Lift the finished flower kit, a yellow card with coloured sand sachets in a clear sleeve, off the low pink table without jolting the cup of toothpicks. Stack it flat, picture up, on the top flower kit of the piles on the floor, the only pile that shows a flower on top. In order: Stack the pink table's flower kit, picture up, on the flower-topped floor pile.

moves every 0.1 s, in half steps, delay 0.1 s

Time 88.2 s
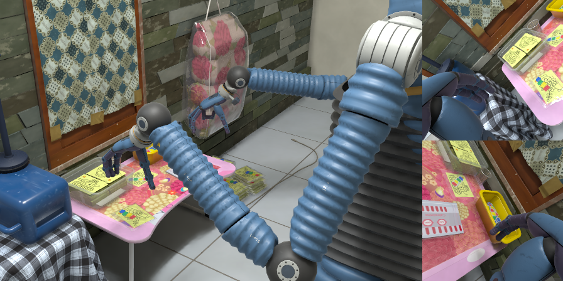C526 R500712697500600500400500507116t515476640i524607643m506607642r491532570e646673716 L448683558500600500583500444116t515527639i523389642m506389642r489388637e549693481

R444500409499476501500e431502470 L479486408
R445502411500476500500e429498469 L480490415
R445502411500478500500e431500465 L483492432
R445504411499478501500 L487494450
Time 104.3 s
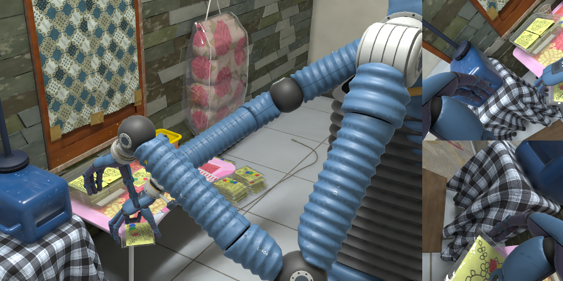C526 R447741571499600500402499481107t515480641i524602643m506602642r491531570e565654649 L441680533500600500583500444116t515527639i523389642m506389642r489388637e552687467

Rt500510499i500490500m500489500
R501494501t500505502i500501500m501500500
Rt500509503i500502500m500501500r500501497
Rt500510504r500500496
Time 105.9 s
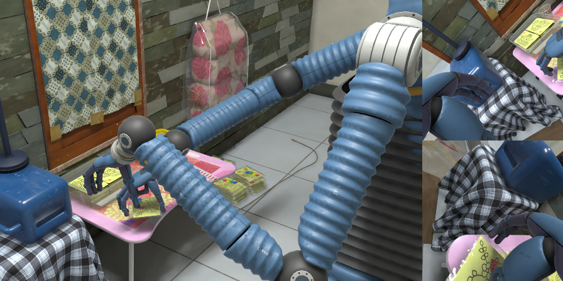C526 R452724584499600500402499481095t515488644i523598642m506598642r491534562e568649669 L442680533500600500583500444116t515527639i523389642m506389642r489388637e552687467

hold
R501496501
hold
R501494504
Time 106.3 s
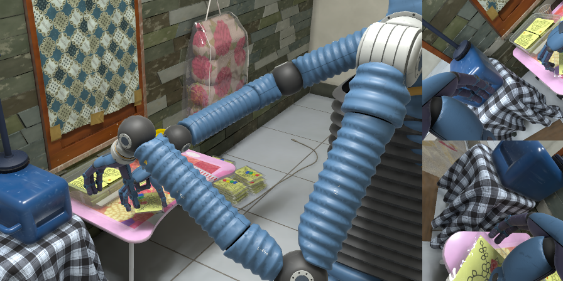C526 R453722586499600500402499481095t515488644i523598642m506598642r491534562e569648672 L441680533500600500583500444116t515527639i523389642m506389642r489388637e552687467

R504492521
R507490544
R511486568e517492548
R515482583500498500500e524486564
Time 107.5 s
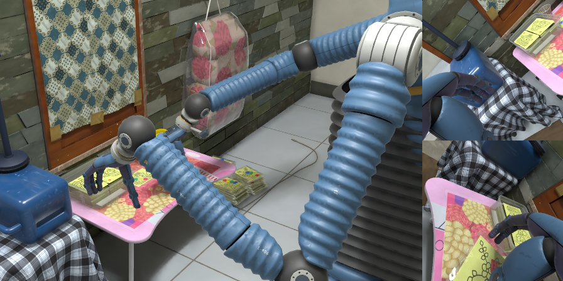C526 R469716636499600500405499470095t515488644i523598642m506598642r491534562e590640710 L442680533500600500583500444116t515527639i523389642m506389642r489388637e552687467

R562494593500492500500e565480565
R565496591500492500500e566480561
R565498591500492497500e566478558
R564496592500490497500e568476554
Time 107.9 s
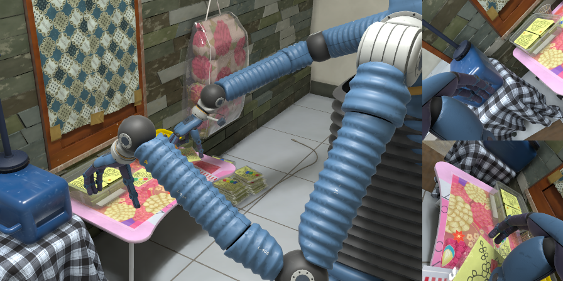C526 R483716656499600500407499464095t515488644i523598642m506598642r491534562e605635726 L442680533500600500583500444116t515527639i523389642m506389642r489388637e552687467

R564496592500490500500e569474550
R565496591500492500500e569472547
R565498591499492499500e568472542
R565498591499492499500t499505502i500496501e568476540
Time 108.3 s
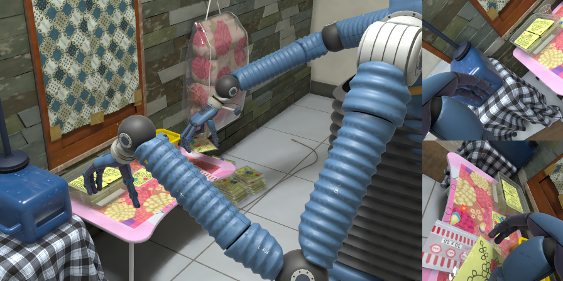C526 R497716676499600500409499458095t515488644i523598642m506598642r491534562e622629738 L442680533500600500583500444116t515527639i523389642m506389642r489388637e552687467

R564496592500492500500e569476535
R564498592500492500500e568478531
R562498591500492500500e565480526
R562506591499492499500e564488518
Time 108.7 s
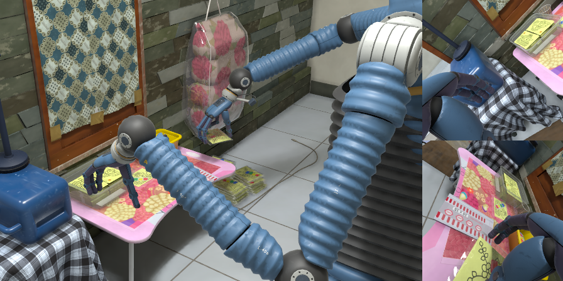C526 R510716696499600500412499453096t514487644i523598643m506598642r491534562e638623746 L441680533500600500583500444116t515527639i523389642m506389642r489388637e552688467

R561512592499490499500e562494514
R559516593500490500500t501506502i500497500e558500510
R558524592501492499500e552508507
R555528592501492499500e545514503
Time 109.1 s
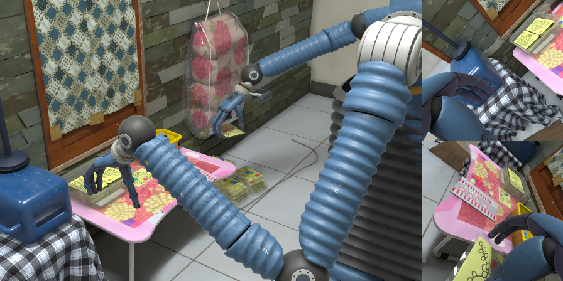C526 R524720716499600500415499447096t514487643i524598643m506598642r491534562e652621750 L442680533500600500583500444116t515527639i523389642m506389642r489388637e552687467

R552534592500492500500e538520499
R548538591500492500500e531522494
R547544589500492500500e521528490
R544550586500492500500e511532489
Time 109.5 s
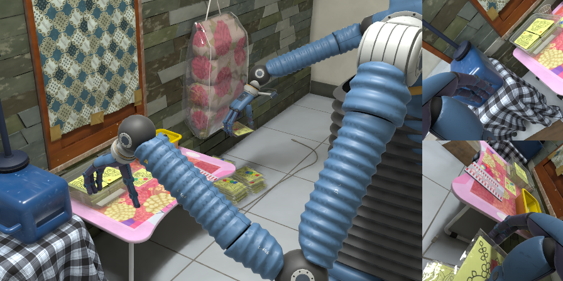C526 R535728736500600500419499442095t514487644i524598643m506598642r491534562e662624750 L442680533500600500583500444116t515527639i523389642m506389642r489388637e552688467

R542554585501490499500e504536487
R540556582503490500500e497538486
R534552576e492536486
R530544569500498500500e486530486
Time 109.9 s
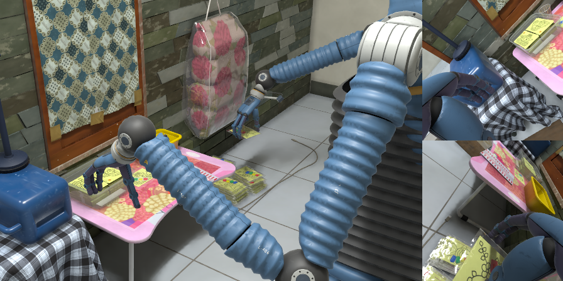C526 R543741755500600500423499436095t514488644i524598643m506598642r491534562e665631748 L442680533500600500583500444116t515527639i523389642m506389642r489388637e552688467

R524536552500498500500
R517524537
R510510518
hold
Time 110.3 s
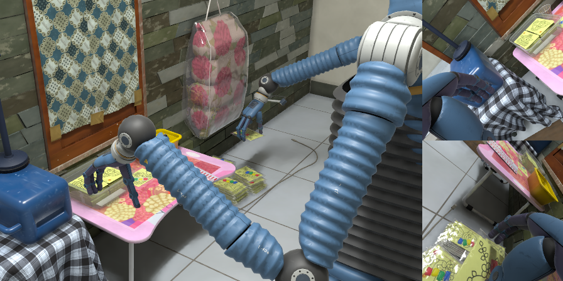C526 R548748765499600499424499436095t514488644i524598643m506598642r491534562e664636745 L442680533500600500583500444116t515527639i523389642m506389642r489388637e552687467

R500496500
Rt502505501
hold
hold
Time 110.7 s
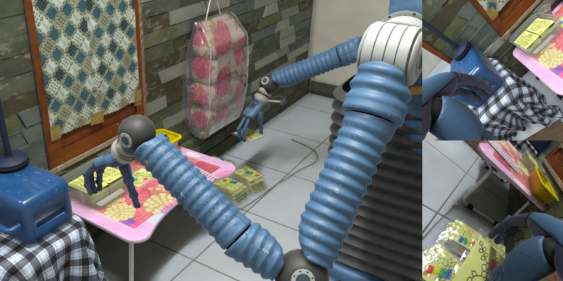C526 R548749765499600500424499436096t515487644i524598643m506598642r491534562e663636745 L442680533500600500583500444116t515527639i523389642m506389642r489388637e552687467

hold
R500496497t499506501
hold
hold
R500496500
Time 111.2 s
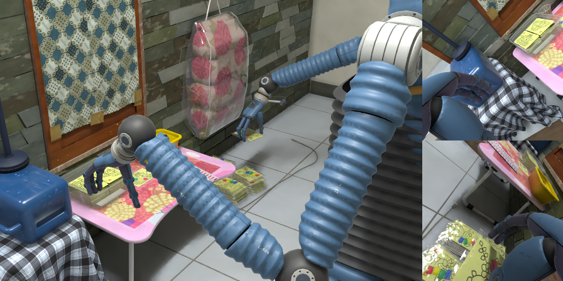C526 R548748765499600500424499436095t515488643i524598643m506598642r491534562e664636745 L442680533500600500583500444116t515527639i523389642m506389642r489388637e552687467

hold
R500504497
R501522493
R503542489
R503558486e473536479
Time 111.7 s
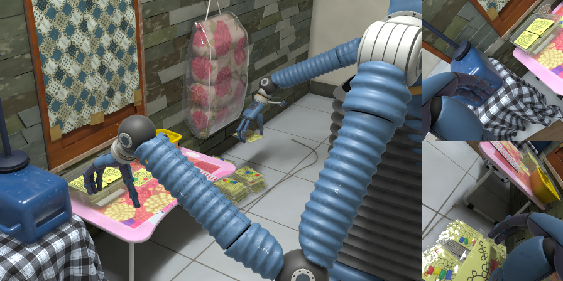C526 R548751764499600500424499436095t515488643i524598643m506598642r491534562e663638744 L442680533500600500583500444116t515527639i523389642m506389642r489388637e552687467

R504572484e468544473
R503580483e465552467
R504588482500498500500e462558462
R503586483e458560458
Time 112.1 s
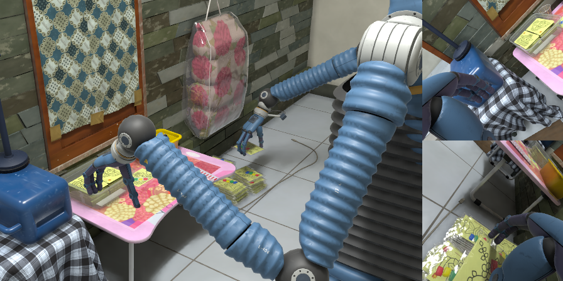C526 R549767761500600499424499436095t515488643i524598643m506598642r491534562e658646739 L442680533500600500583500444116t515527639i523389642m506389642r489388637e552687467

R504580487e456556456
R503568492e456548456
R501554496 L501496499
R500540497
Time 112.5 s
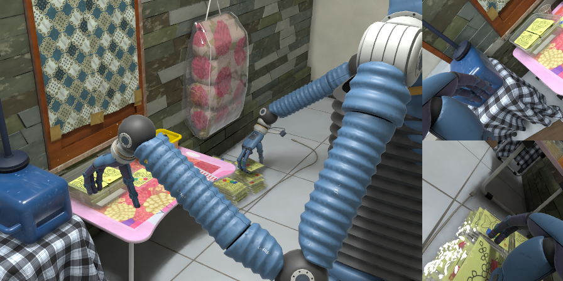C526 R549785758500600499424499435095t515488643i524598643m506598642r491534562e649657731 L442680533500600500583500444116t515527639i523389642m506389642r489388637e552688467

R501528499
R501518499
R500508500
hold
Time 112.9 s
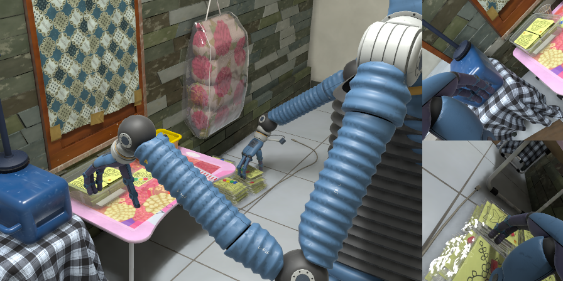C526 R549792758499600499424499435095t515488643i524598643m506598642r491534562e644662726 L442680533500600500583500444116t515527639i523389642m506389642r489388637e552687467

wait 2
Rt500503501i500499500m500498500
Rt500499500i500500501m500499500
Rt500499498i500501500m500501500
Rt500499498i500501500
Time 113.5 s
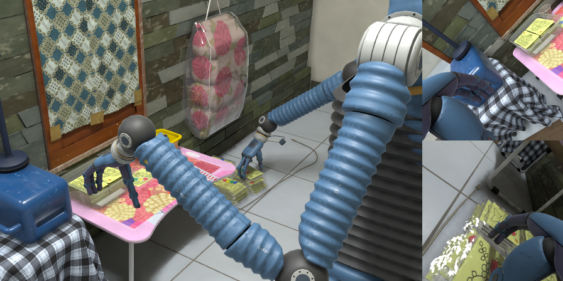C526 R549793758500600499424499435096t515487643i524598643m506598642r491534562e644663725 L442680533500600500583500444116t515527639i523389642m506389642r489388637e552688467

Rt500500498i500501499m500502500
Rt500499499i500502500m500502500
Rt500496500i500505500m500505500
Rt500495500m500504500r500498504
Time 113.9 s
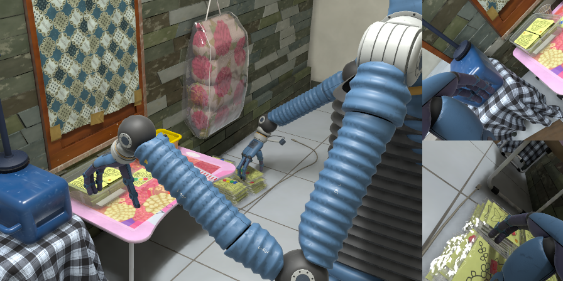C526 R549793758500600499424499435099t515486641i524599642m506600642r491534562e644663725 L442680533500600500583500444116t515527639i523389642m506389642r489388637e552688467

Rt500495500i500502500m500502500r500498506
Rr500498506
R501490499r500499505
R501480499
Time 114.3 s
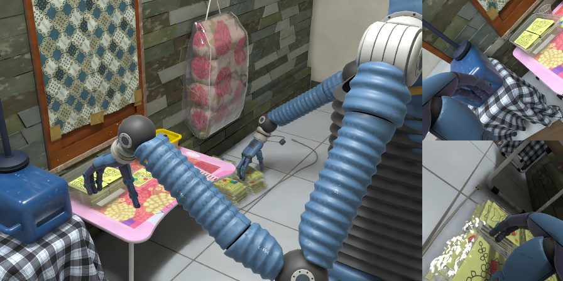C526 R549793758500600499424499435109t515480641i524603643m506603642r491532567e644663725 L442680533500600500583500444116t515527639i523389642m506389642r489388637e552688467

R500462500
R501446504
R504430510e531458537
R507418518500500500500
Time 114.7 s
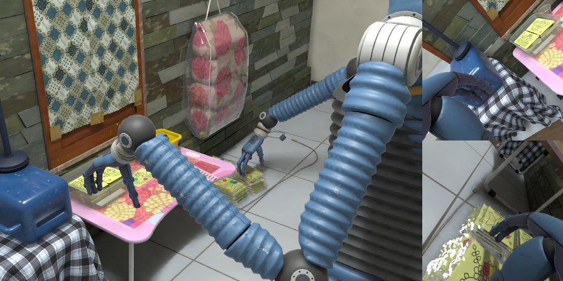C526 R549786759500600500424500435109t515480641i524603643m506603642r491531570e649659730 L442680533500600500583500444116t515527639i523389642m506389642r489388637e552688467

R508416525
R510424527
R510438527
R506452523e507476516
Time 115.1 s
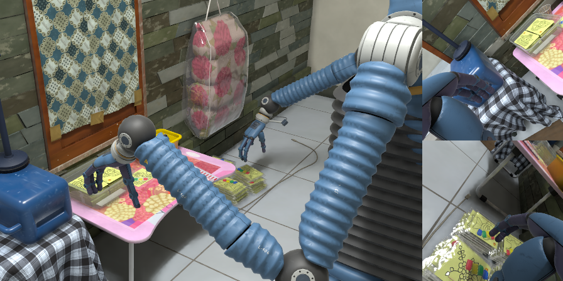C526 R551770763500600500424500435109t515480641i524603643m506603642r491531570e658648738 L442680533500600500583500444116t515527639i523389642m506389642r489388637e552687467

R504470513
R503484506
hold
hold
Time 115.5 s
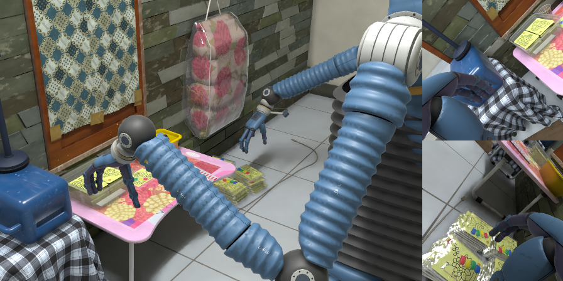C526 R552763767500600500424500435109t515480641i524603643m506603642r491531570e660644741 L442680533500600500583500444116t515527639i523389642m506389642r489388637e552688467

hold
R500496500
hold
hold
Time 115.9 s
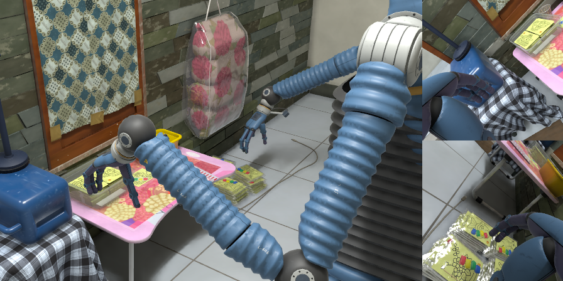C526 R552763767500600500424500435109t515480641i524603643m506603642r491531570e660644741 L442680533500600500583500444116t515527639i523389642m506389642r489388637e552688467

hold
hold
hold
hold
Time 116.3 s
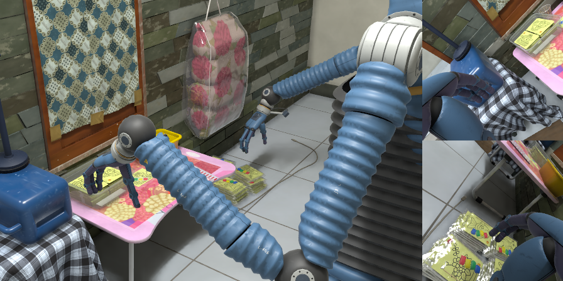C526 R552763767500600500424500435109t515480641i524603643m506603642r491531570e660644741 L442680533500600500583500444116t515527639i523389642m506389642r489388637e552688467

done
